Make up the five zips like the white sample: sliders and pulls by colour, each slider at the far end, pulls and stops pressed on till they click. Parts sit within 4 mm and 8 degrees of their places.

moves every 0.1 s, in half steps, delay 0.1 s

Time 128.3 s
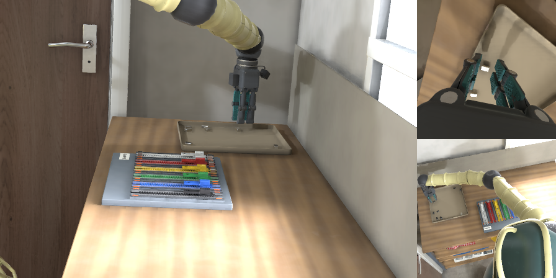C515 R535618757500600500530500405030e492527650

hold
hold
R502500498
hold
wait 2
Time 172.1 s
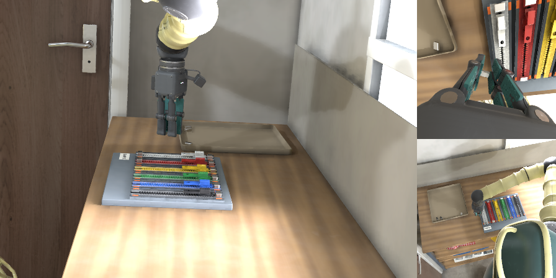C515 R479609664500600501477501403019e486511551

R461510371498446500500e441458393
R464516389498466500500e442470409
R472522410498484500500
R483528441
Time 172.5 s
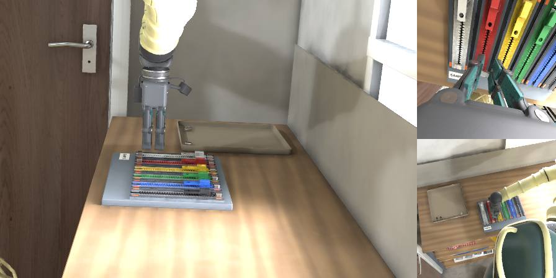C515 R472612642500600501503501400019e475504531

R491528471
R497518490
hold
hold
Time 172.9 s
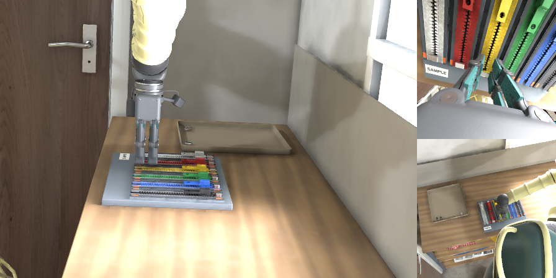C515 R471616636500600500504500400019e473504529

hold
hold
hold
R498500502
R498498502
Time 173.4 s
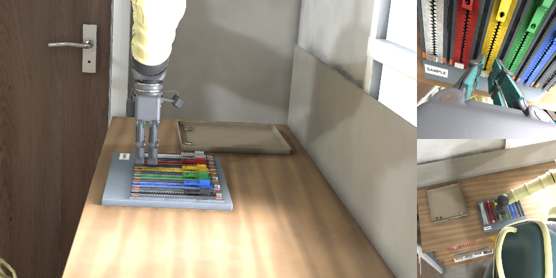C515 R471616636500600500504500400019e473504529

R498498502
hold
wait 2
R500506502
R500510502
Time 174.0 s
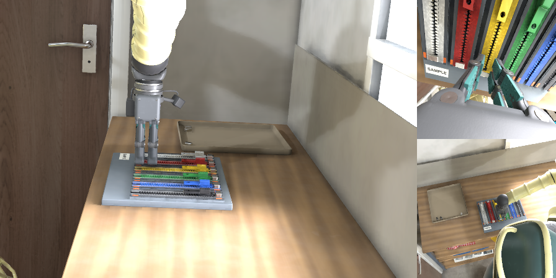C515 R471616636500600500504500400019e473504529

R500512502
R500514500
R500514500
R500512500
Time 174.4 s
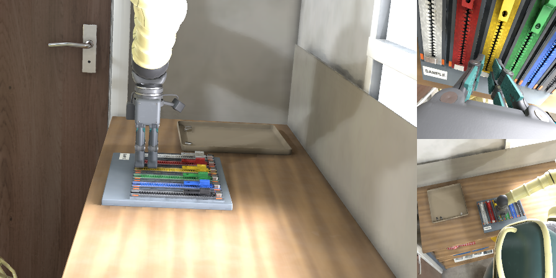C515 R471619636500600500504500400019e474505530

R500510500
hold
R502506502
R502504502
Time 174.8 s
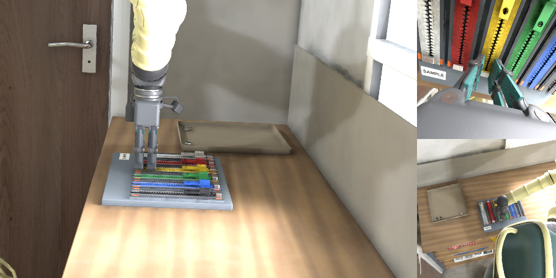C515 R470620636499600500504500400019e474505530

hold
R500504500
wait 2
R500496502
R500488502
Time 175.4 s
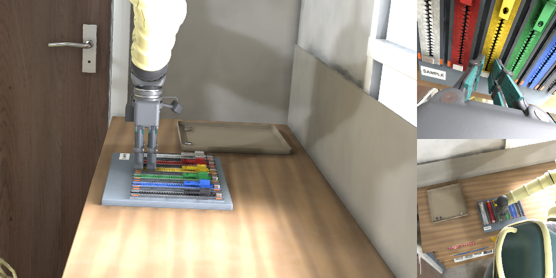C515 R470620636500600500504500400019e474505530

R502482502
R502480500
R500490500
hold
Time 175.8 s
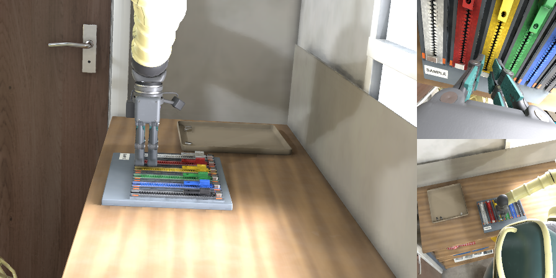C515 R471616636500600500504500400019e473504529

hold
R500504502
R498508500
R498510500
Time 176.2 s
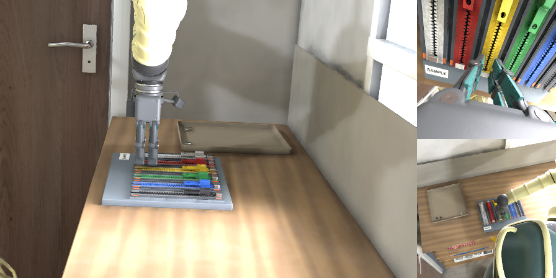C515 R471618636500600500504500400019e474504530

R500512500
R500514500
R500514500
hold
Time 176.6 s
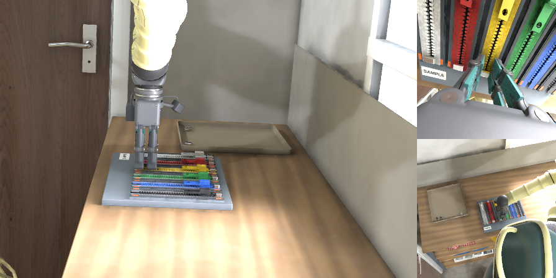C515 R470620636500600500504500400019e474505530

hold
R502506502
R502502500
hold
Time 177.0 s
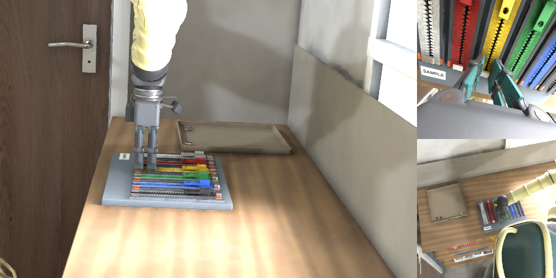C515 R470620636499600500504500400019e474505531

R500502500
hold
hold
R500494500
R500488500
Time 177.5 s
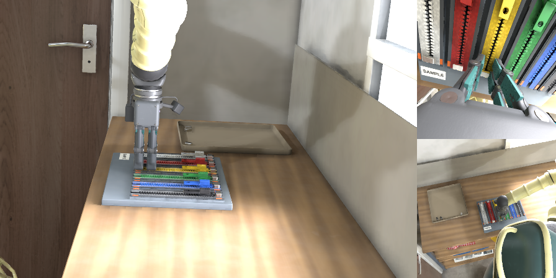C515 R470620636500600500504500400019e474505530

R500482500
R502484502
R502490502
hold
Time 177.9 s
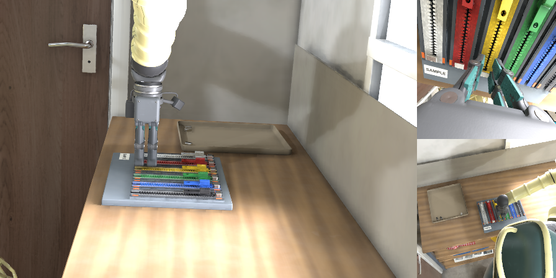C515 R471617636500600500504500400019e474503529

hold
R496504500e498508500
R494508501e498510500
R494510501
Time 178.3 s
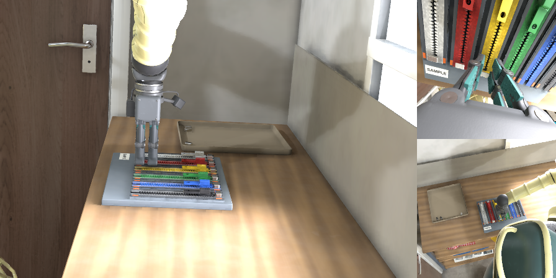C515 R470617636500600500504500400019e473505529

R498512502
R500514502
R500514500
hold
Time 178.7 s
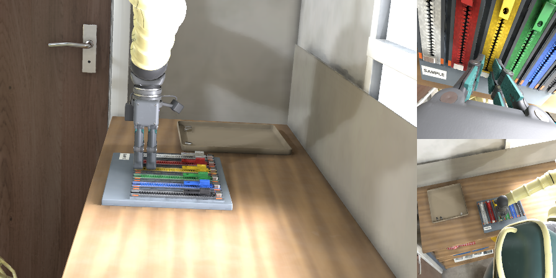C515 R470620636500600500504500400019e474505530

hold
hold
R498502500
R496502500
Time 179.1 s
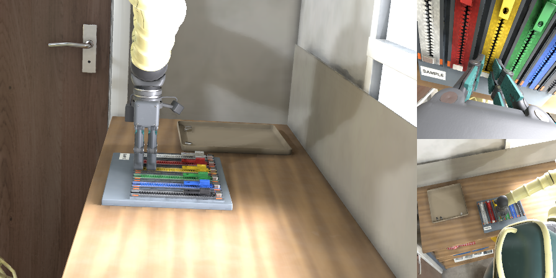C515 R470620636500600500504500400019e474505530

R494502501
hold
hold
R494502501500500502514
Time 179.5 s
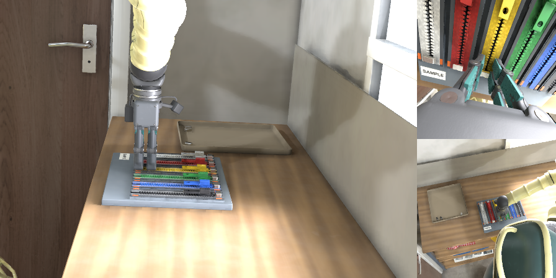C515 R470620636501600500504500400019e474505530

R494502501500500502511
hold
hold
R500490502
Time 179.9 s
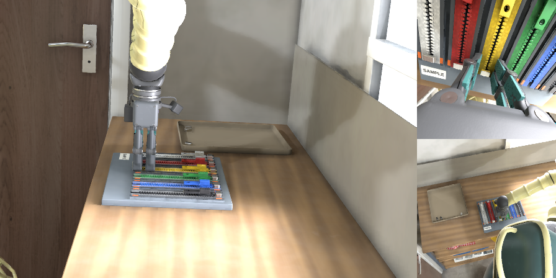C515 R469620636500600500504500400030e474505530

R501472506
R506458526500502498500
R513454557500506500500
R524464592500516500500e544526565
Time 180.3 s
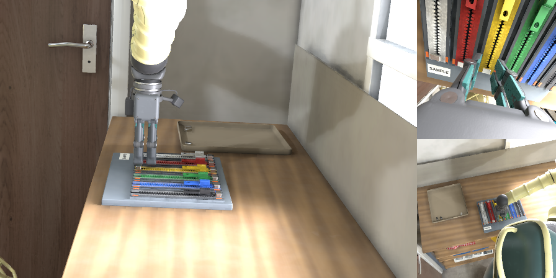C515 R471612642500600501502501400030e476505533

R532476618498528500500e558540595
R533488630498536500500e562544611
R536494633500540500500e556542618
R534498634502540500500e548540618
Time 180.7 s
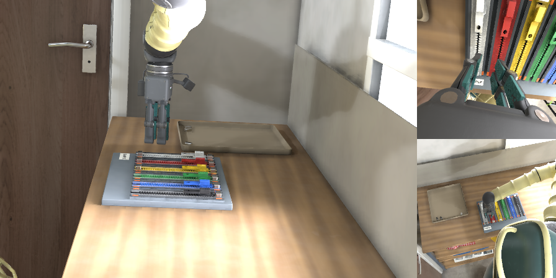C515 R477609665500600499481499402030e488513555

R534498634502540500500e540540619
R534498634502538498500
R536500633500538498500
R536500633500540500500e521532623
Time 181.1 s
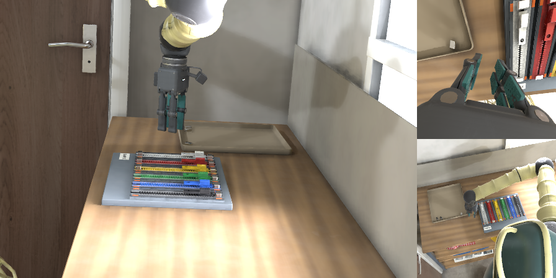C515 R485609693500600500453500412030e496521582

R534498634502540500500e512532619
R533502632502538498500e508526620
R535506629502536498500e502524622
R532516618502526498500e496522613
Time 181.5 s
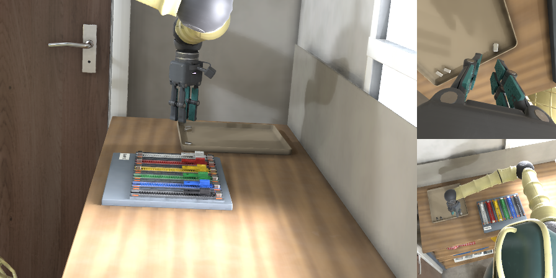C515 R493610726499600499427499431030e498527609

R526526598502514498500e490522595
R518532569502506498500
R509534537
R505526514
